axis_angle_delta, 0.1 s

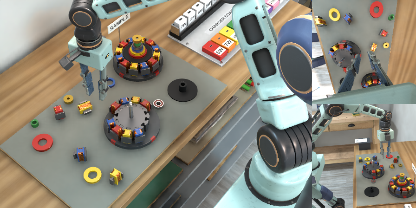R 556 76 133, 0 1 -100, 97 24 1, 30. Base. Camera -116 623 1106, 41 -49 -77, -77 -64 0

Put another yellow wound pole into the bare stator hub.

position: 0.1 0.0 -0.3; rotation: 0.73 -0.07 -0.68 5.0; gripper: 4.3
base: 0.0 0.0 0.0
